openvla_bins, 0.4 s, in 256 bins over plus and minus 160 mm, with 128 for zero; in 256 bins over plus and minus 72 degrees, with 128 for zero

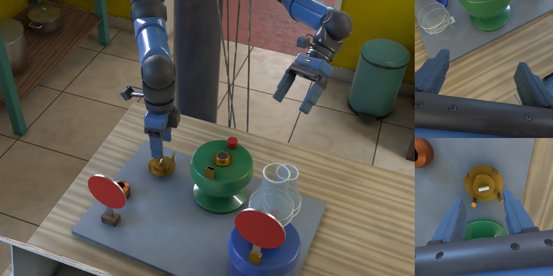R -115 17 1347, -3 74 68, 25 -65 72, 54. L 213 -92 1368, -51 86 3, -52 -33 78, 94. Base. Camera 1040, 3 -73 -68

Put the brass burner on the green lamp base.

127 132 132 129 126 126 146 128 128 128 128 128 128 255 128 128 128
